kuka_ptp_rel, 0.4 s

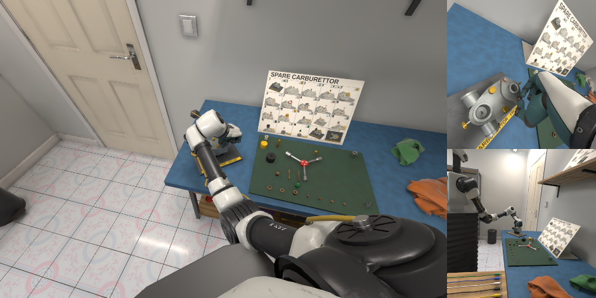R joints 29 -5 78 -38 -90 63, 541 -286 99, 0 1 -100, 40 -92 -1, 0, tips 18 35 106, 19 56 107, 6 44 72, -10 40 64, -21 39 58. Torso joints 395. Base. Head -26 49. Camera 67 -38 694, 58 -28 -76, -43 -90 0

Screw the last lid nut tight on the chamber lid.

PTP_REL {A1 16.25, A2 0.52, A3 -28.10, A4 3.89, A5 -18.08, A6 46.29}
SET_thumb({thumb_x -0.6, thumb_y 1.7, thumb_z -0.8})
SET_index({index_x 0.5, index_y -1.9, index_z -0.4})
SET_middle({middle_x 0.1, middle_y 0.3, middle_z -3.4})
SET_ring({ring_x -0.5, ring_y 0.0, ring_z -1.6})
SET_little({little_x -0.2, little_y 0.0, little_z -2.9})
